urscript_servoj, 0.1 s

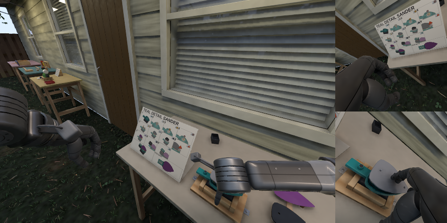R joints 90 47 -95 132 54 -107 122, 393 -207 145, 0 0 -100, 76 -65 0, 96, tips 15 -12 123, 24 106 124, 6 106 125, -10 41 66, -21 39 59. L joints 107 67 -73 133 85 -88 56, 371 222 323, 0 0 -100, -98 18 0, 19, tips 15 -30 124, 24 -63 125, 7 -64 125, -10 -41 66, -21 -39 60. Torso joints 294. Base. Camera 104 0 614, 89 -1 -46, -1 -100 0
servoj([1.5773, 0.8208, -1.6665, 2.3069, 0.9383, -1.8720, 2.1368]) # right
rq_move(0) # right
set_thumb([0.015, -0.012, 0.123]) # right
set_index([0.024, 0.106, 0.124]) # right
set_middle([0.006, 0.106, 0.125]) # right
set_ring([-0.010, 0.041, 0.066]) # right
set_little([-0.021, 0.039, 0.059]) # right
servoj([1.8752, 1.1727, -1.2735, 2.3190, 1.4757, -1.5355, 0.9772]) # left
rq_move(205) # left
set_thumb([0.015, -0.030, 0.124]) # left
set_index([0.024, -0.063, 0.125]) # left
set_middle([0.007, -0.064, 0.125]) # left
set_ring([-0.010, -0.041, 0.066]) # left
set_little([-0.021, -0.039, 0.060]) # left
set_torso([0.294])
set_base([0.000, 0.000, 0.0000])

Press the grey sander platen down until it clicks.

servoj([1.5516, 0.8177, -1.6832, 2.3019, 0.9053, -1.8602, 2.1457]) # right
set_index([0.024, 0.105, 0.124]) # right
set_middle([0.006, 0.107, 0.125]) # right
rq_move(204) # left
set_thumb([0.015, -0.029, 0.124]) # left
set_index([0.024, -0.064, 0.126]) # left
set_little([-0.021, -0.039, 0.059]) # left
